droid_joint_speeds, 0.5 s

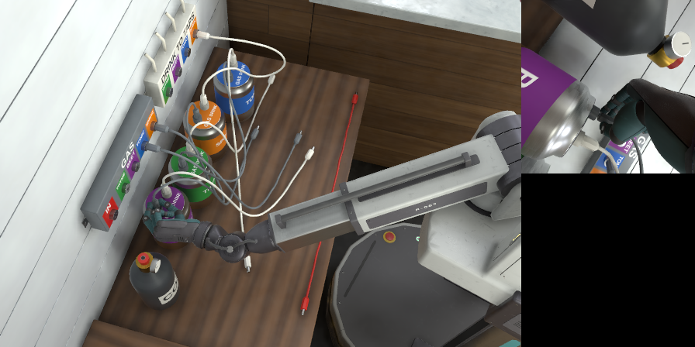R joints -43 70 152 -114 -38 36, 712 413 970, 88 -46 -8, 47 88 5, 11, tips 12 33 121, 23 59 122, 5 60 123, -8 29 64, -17 31 57. Torso joints 709. Base. Camera 194 771 2155, 26 -42 -87, -85 -53 0

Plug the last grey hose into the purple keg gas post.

[0.00, 0.01, -0.003, 0.01, 0.01, -0.01, 0.86, -0.010, -0.045, 0.018, 0.000, 0.021, 0.007, -0.001, 0.024, 0.010, -0.001, 0.000, 0.002, 0.000, 0.000, 0.000, 0.000, 0.000, 0.000, 0.000]
